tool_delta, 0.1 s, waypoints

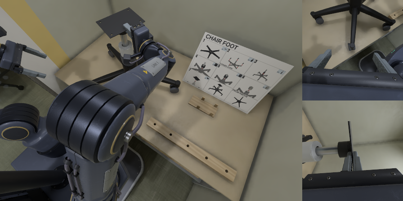R -100 342 488, -58 -1 81, 1 -100 -1, 3. L -491 458 410, 59 79 19, 31 0 -95, 110. Base. Camera 743, -2 89 45, 100 2 0

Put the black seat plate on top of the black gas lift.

R501485500502500500498 L500500500501500499500 B500501500
